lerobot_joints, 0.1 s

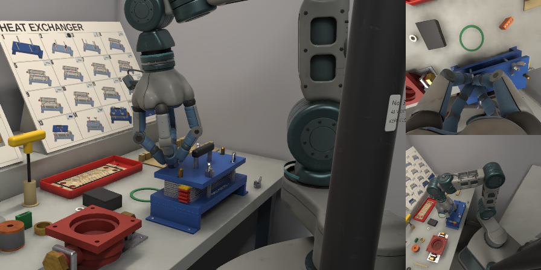R joints 14 -67 -2 116 7 76 164, 392 155 108, -8 -15 -99, -46 -87 17, 11, tips 0 -15 156, 12 0 154, 0 14 155, -12 0 154. Torso joints 522. Base. Camera -356 491 369, 85 -45 -26, -46 -89 5
{"j1.pos": 14.2, "j2.pos": -67.0, "j3.pos": -1.9, "j4.pos": 115.6, "j5.pos": 7.3, "j6.pos": 76.0, "j7.pos": 163.8, "grip.pos": 7, "thumb_x.pos": 0.0, "thumb_y.pos": -15.5, "thumb_z.pos": 156.0, "index_x.pos": 11.8, "index_y.pos": 0.0, "index_z.pos": 154.4, "middle_x.pos": 0.0, "middle_y.pos": 14.2, "middle_z.pos": 155.3, "ring_x.pos": -12.5, "ring_y.pos": 0.0, "ring_z.pos": 154.4, "t1.pos": 522.3, "forward.pos": 0.0, "left.pos": 0.0, "turn_left.pos": 0.0}

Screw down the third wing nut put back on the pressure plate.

{"j1.pos": 14.7, "j2.pos": -67.6, "j3.pos": -2.3, "j4.pos": 113.8, "j5.pos": 7.7, "j6.pos": 78.1, "j7.pos": 153.7, "grip.pos": 8, "thumb_x.pos": 0.0, "thumb_y.pos": -16.5, "thumb_z.pos": 155.9, "index_x.pos": 12.3, "index_y.pos": 0.0, "index_z.pos": 154.2, "middle_x.pos": 0.0, "middle_y.pos": 15.4, "middle_z.pos": 155.4, "ring_x.pos": -13.2, "ring_y.pos": 0.0, "ring_z.pos": 154.2, "t1.pos": 522.4, "forward.pos": 0.0, "left.pos": 0.0, "turn_left.pos": 0.0}
